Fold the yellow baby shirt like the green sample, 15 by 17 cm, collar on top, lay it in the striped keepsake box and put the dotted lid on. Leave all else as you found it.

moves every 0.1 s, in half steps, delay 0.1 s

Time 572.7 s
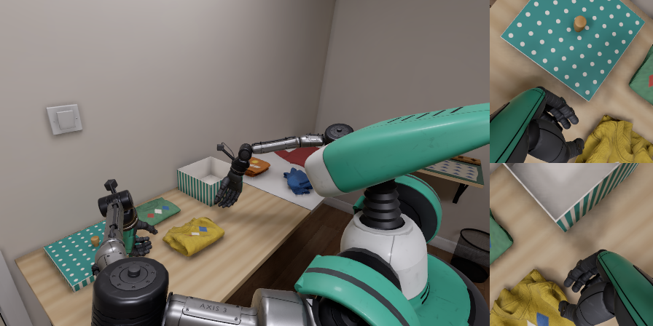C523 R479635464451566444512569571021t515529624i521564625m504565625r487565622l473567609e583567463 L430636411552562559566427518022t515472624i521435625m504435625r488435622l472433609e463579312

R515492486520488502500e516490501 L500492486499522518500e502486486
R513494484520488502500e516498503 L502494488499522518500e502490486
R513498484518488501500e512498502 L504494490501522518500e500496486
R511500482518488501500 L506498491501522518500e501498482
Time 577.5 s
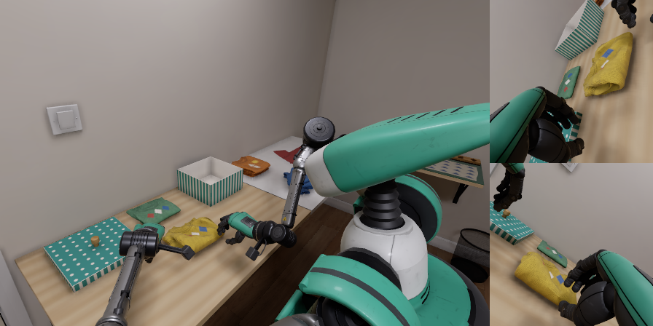C523 R489638418455582535436443551021t515529624i521564625m504565625r487565622l473567609e559558446 L439633391473594521500522403022t515472624i521435625m504435625r488435622l472433609e470582276

R508500536492500497500e542502536 L498502510503510496500
R510500546490500496500e560516551 L498504514503514496500e493500515
R511502553488500498500e571526557 L497506518505516495500e493500517
R508502556486498498500e577530556 L497506520505520495500e491506519
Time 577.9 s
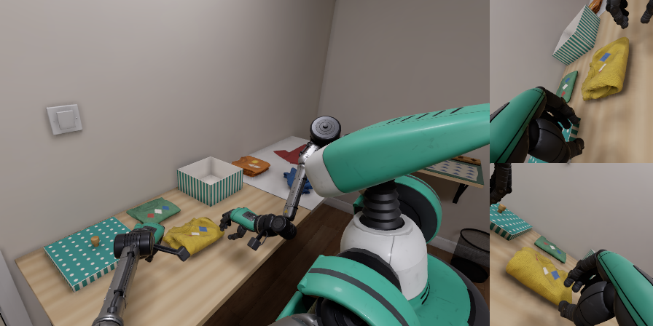C523 R491638425457585531434447554021t515529624i521564625m504565625r487565622l473567609e568559453 L439634393477594525493524403022t515472624i521435625m504435625r488435622l472433609e469582278

R504500556486498498500e579532548 L497508520505520495500e490512521
R501500553487500496500e572534541 L496508522507522493500
R498504548487500496500e563536533 L494510521507524493500
R490502547484498497500e554534526 L494510523507524493500
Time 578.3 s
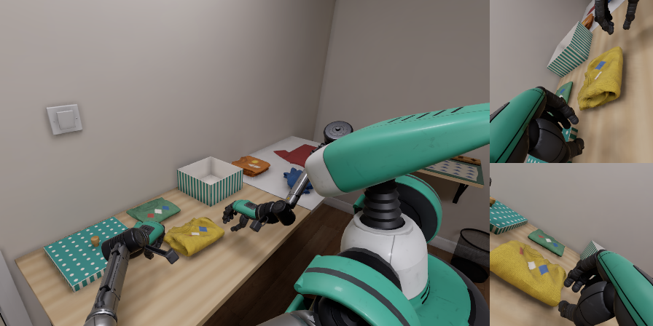C523 R492639436458588522433454558021t515529624i521564625m504565625r487565622l473567609e583566463 L438635397485594531481528406022t515472624i521435625m504435625r488435622l472433609e467585282

R486504544484498497500e547536521 L494512525505522493500e495518519
R482502546485498495500e538530515 L495508528507522493500e489520541
R479506547483498495500 L497512526507522495500
R475508550483496495500 L496514524505520495500
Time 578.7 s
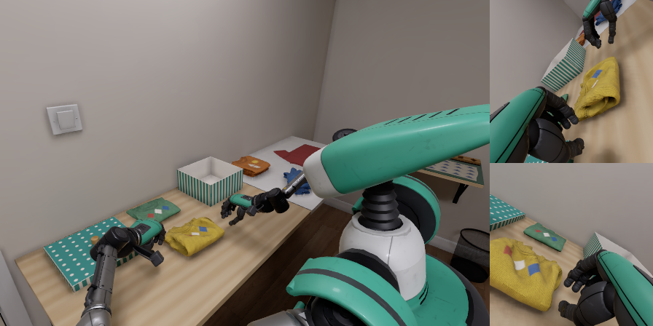C523 R490640445461591511431463562021t515529624i521564625m504565625r487565622l473567609e593573467 L438637403496593537467534412022t515472624i521435625m504435625r488435622l472433609e464590290

R473510548483496495500 L494516521503518494500
R474508546483496495500 L496514522503516494500
R475508540482498497500 L498514520505512497500
R478508535486498498500e492498499 L499510518504508499500
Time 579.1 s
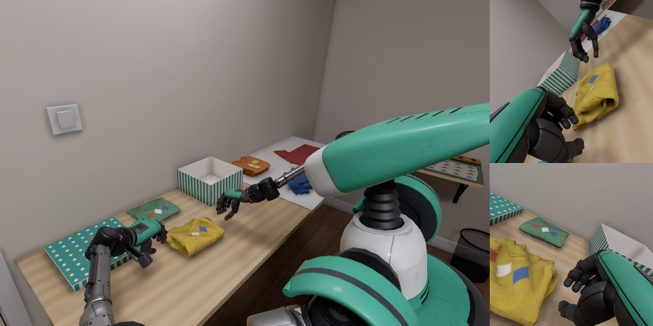C523 R484642455465593498428474564021t515529624i521564625m504565625r487565622l473567609e595574467 L437641408505591540457538418022t515472624i521435625m504435625r488435622l472433609e463594299

R481508527488498498500e486494498 L499512516502506498500e500520524
R484510520492498499500e488500498 L500514514e501522518
R485512514494498499500e490512500 L500518512e502520514
R486514512494498499500e491516503 L500516510e502516513
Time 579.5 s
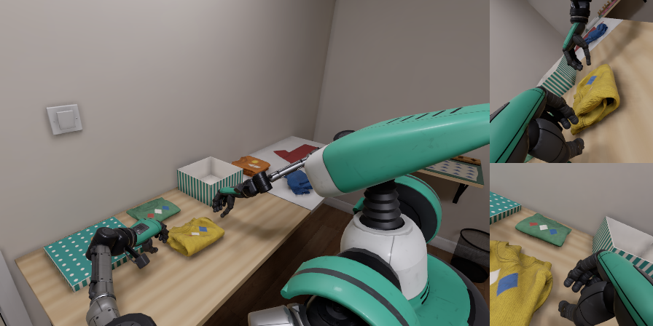C523 R480645461466594489427481565021t515529624i521564625m504565625r487565622l473567609e593574467 L437643411508591542454541421022t515472624i521435625m504435625r488435622l472433609e463598304

R488516512494498499500e490516500 L500518510e502516513
R488516508494498499500e488512500 L501522508e502516513
R487516506494500499500 L501520508
R487514504496500499500 L501518508
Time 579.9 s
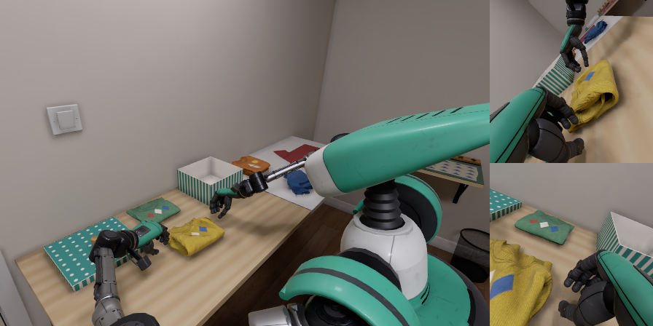C523 R478648463467593485425484565021t515529624i521564625m504565625r487565622l473567609e591577467 L437648413508591542454540421022t515472624i521435625m504435625r488435622l472433609e463602307

R489514504498500498500 L499516508
R492508501498498500500 L501512508
R492506497498500500500 L503508509
R495504495 L505504507
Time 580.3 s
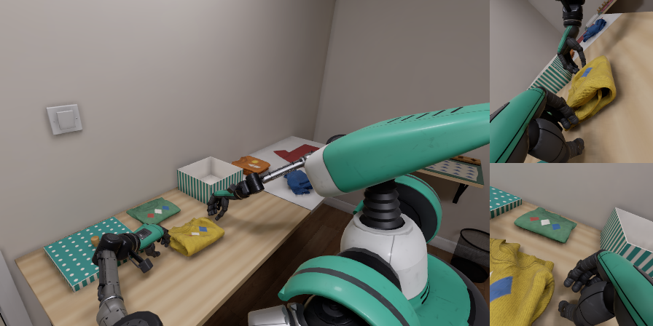C523 R475651463468593482425487565021t515529624i521564625m504565625r487565622l473567609e588577467 L437651415508591542454540421022t515472624i521435625m504435625r488435622l472433609e463604309

R493502493500500500500 L505502507
R494500491 L505500507
R492498488 L505500507
R490498486 L507500507
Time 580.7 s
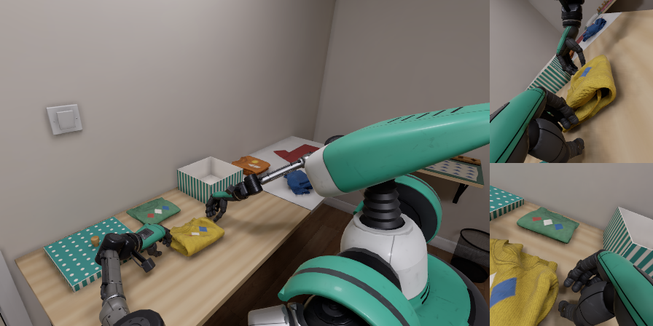C523 R474651462468593482425487565021t515529624i521564625m504565625r487565622l473567609e587578466 L438652417508591542454540421022t515472624i521435625m504435625r488435622l472433609e464604310

R488500486 L509500508
R488500486 L509500508
R491500484 L507500507
R491500484 L505500507
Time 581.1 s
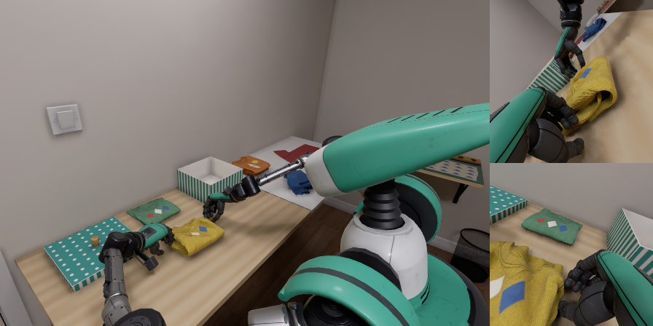C523 R471651459468593482425487565021t515529624i521564625m504565625r487565622l473567609e584579466 L440652418508591542454540421022t515472624i521435625m504435625r488435622l472433609e464604311

R490500486 L505500507
R492500488 L505500505
R494500489 L505500505
R495498491
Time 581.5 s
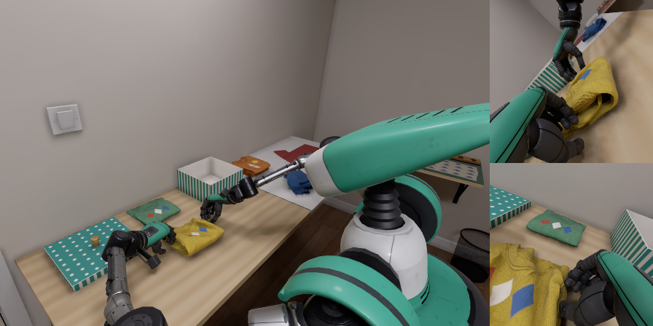C523 R469652457468593482425487565021t515529624i521564625m504565625r487565622l473567609e582579465 L441652420508591542454540421022t515472624i521435625m504435625r488435622l472433609e464605311

R497498495
hold
hold
hold
hold
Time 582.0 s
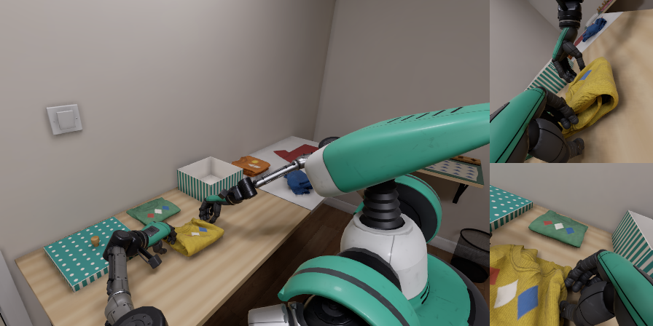C523 R469652456468593482425487565021t515529624i521564625m504565625r487565622l473567609e581579465 L441652420508591542454540421022t515472624i521435625m504435625r488435622l472433609e464605312

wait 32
R502498500t500499500i500502500m500501500r500502500l500501500 L500498498
R506496503t500493500i500507500m500507500r500507500l500507500 L499498496
R509494508502500500500t500487500i500512500m500512500r500511500l500512500 L497496491
R512494510t500484500i500516500m500516500r500512500l500516500e510490502 L496494487
R516494513504502501500t500488500r500512500 L495492483
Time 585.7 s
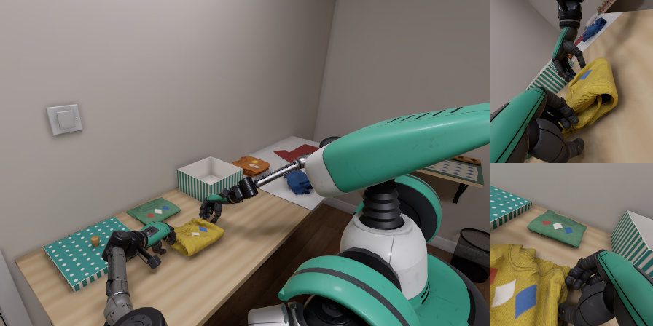C523 R470651456468593482425487565033t515523624i521571625m504571625r487571622l472574610e582579465 L441652419508591542454540421022t515472624i521435625m504435625r488435622l472433609e464605311

R518490513 L493490481
R518490513504502501500 L493490481
R516490511504500503500 L493490481
R513490508504502503500 L493492483
